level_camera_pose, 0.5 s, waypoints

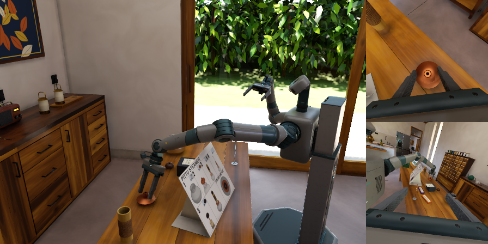R 509 514 1989, -61 26 -75, -79 -12 60, 128. L -202 841 1256, -31 90 -31, -70 0 71, 70. Base. Camera 890, 0 34 94, 100 1 0
R627629747439526425421488560128 L449710564469590469430500571070 B500500500

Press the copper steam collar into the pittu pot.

L449711564469590469430500571030
